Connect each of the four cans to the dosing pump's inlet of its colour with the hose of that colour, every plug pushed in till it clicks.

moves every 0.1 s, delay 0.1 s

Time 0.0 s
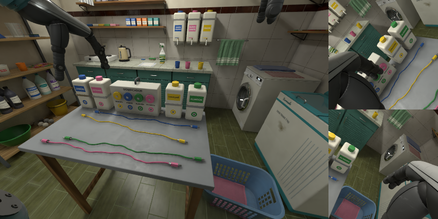C532 R541494313500600500549500587096t515488623i521606624m504606625e564483240 L451520330500600500451500413096t515512623i521394624m504394625e385515287 E530532

hold
R500498499 L500498500
R499492499e502499506 L499492499e499490495
R499484498e502496509 L499485498e497481491
R499478498e499491508 L499479498e497473490
R499475499e494488507 L500475499e499469489
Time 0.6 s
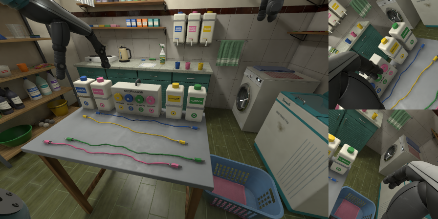C532 R542493314500600500549500587096t515488623i521606624m504606625e565486243 L451520331500600500451500413096t515512623i521394624m504394625e385515286 E530532

R499472500e490485505 L500472500e500467489
R500474500e491484503 L500474500501500500500e499469490
R500477500501500499500e494483501 L500477500e499472492
R501479501e495484501 L500479500e499474494
R500480501500500500500e494484501 L500479501e499475495
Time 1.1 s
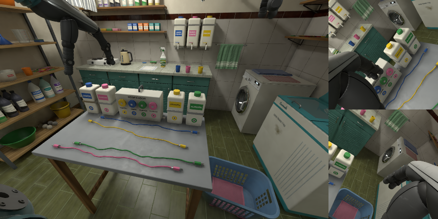C532 R544491318500600501550499587096t515488623i521606624m504606625e563490250 L453518336500600501451501413096t515512623i521394624m504394625e387511286 E530532

R500479501e492483501 L500479501e500474495
R500480501e493483501 L500480500e500475495
R500480500e494484501 L501480500e500475496
R500480501e494484501 L501480501e500475496
R501480501e493483501 L500480501e500475496
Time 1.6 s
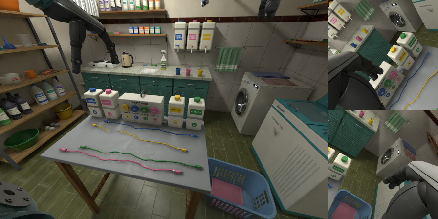C532 R546492322500600501549499587096t515488623i521606624m504606625e562493253 L456519339500600501451501413096t515512623i521394624m504394625e389508286 E530532

R501483501e495486503 L500482501499500500500e500477497
R501488501e502490505 L501488501e498481499
R501495502e503497506 L501495501e498490500
hold
R500501501499500500500
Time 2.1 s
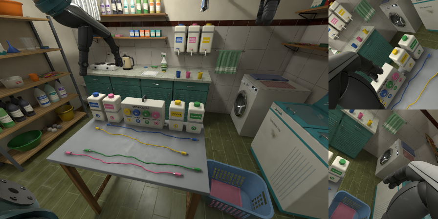C532 R548494325500600501550500587096t515488623i521606624m504606625e562496257 L457521342500600500451500413096t515512623i521394624m504394625e390506287 E530532

hold
R499499499
hold
B502504502
B506512507
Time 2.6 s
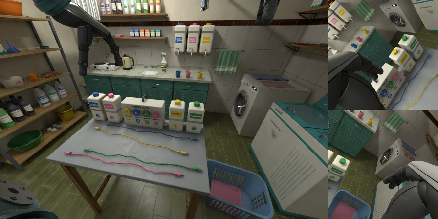C532 R548494324500600500550500587096t515488623i521606624m504606625e561496257 L457521342500600500451500413096t515512623i521394624m504394625e390506287 E530532

B511522513
B515532518
B518540522
B521546526
B524552530
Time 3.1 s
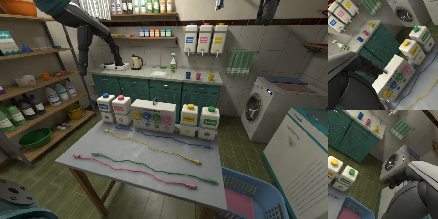C532 R548494325500600500550500587096t515488623i521606624m504606625e563496254 L457521342500600500451500413096t515512623i521394624m504394625e392506286 E530532

B526556533
B527559534
B527561535
B527561535
B527559534
